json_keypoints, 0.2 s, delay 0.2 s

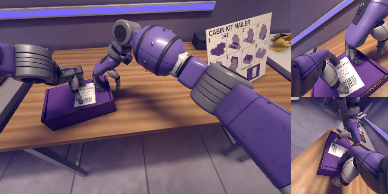R 545 145 92, -2 -5 -100, -4 100 -5, 48, tips 15 15 124, 20 78 126, 4 78 125, -12 79 122. L 520 250 91, 0 -4 -100, -97 -26 1, 78, tips 15 0 125, 21 -94 125, 4 -92 124, -13 -94 122. Base. Head 0 49. Camera 183 -2 450, 65 0 -76, 0 -100 0
{"right": {"points": [547.3, 150.8, 211.4, 546.1, 111.3, 93.1, 543.3, 178.7, 89.9], "thumb": [15.1, 15.4, 124.5], "index": [20.5, 77.7, 125.6], "middle": [3.7, 78.2, 125.1], "ring": [-12.3, 78.6, 121.6]}, "left": {"points": [520.6, 254.9, 211.2, 472.6, 237.7, 91.9, 567.6, 263.2, 90.6], "thumb": [15.0, 0.4, 124.6], "index": [20.8, -94.0, 125.1], "middle": [3.9, -92.0, 123.7], "ring": [-12.5, -94.2, 121.6]}, "base": [0.0, 0.0, 0.000], "head": [0.001, 0.860]}

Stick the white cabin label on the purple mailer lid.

{"right": {"points": [549.0, 153.8, 201.2, 546.5, 106.9, 84.2, 543.1, 184.1, 79.0], "thumb": [14.4, 15.4, 124.5], "index": [21.2, 77.2, 125.6], "middle": [3.0, 97.5, 128.1], "ring": [-12.3, 78.5, 121.6]}, "left": {"points": [529.7, 228.7, 216.3, 479.2, 210.6, 98.1, 574.7, 236.4, 94.8], "thumb": [14.6, 0.3, 124.5], "middle": [3.9, -94.1, 125.8], "ring": [-12.5, -94.4, 121.6]}, "base": [0.2, -0.1, 0.000], "head": [0.003, 0.860]}
